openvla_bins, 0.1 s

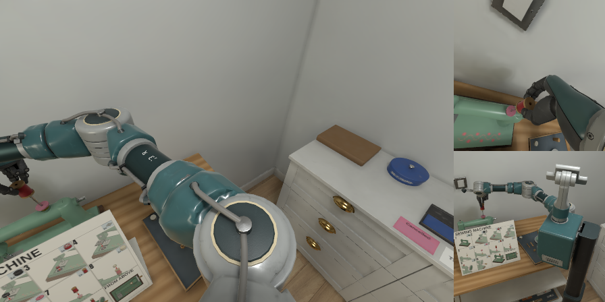R -588 98 532, 1 72 70, -30 -66 69, 19, tips 15 30 124, 24 63 125, 6 65 125, -10 43 56, -22 42 50. Base. Head -80 43. Camera 756, 0 -73 -68

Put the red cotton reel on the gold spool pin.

128 130 129 129 127 129 11 128 128 128 128 128 128 128 128 128 128 128 128 128 128 128 128 128 128 128 128
